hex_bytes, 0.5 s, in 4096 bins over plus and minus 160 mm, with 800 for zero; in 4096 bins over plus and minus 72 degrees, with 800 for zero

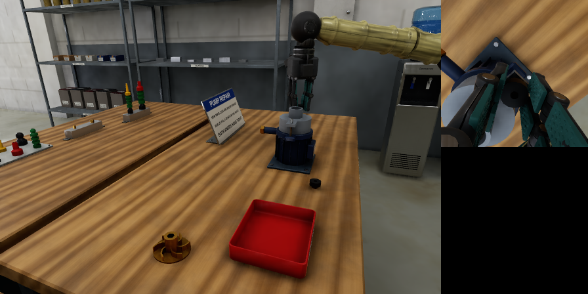R 251 212 906, 0 100 1, 100 0 9, 26. Camera 390, -1 36 93, 100 3 0

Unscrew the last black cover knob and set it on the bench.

8017FE7FF7F880A2B4A13
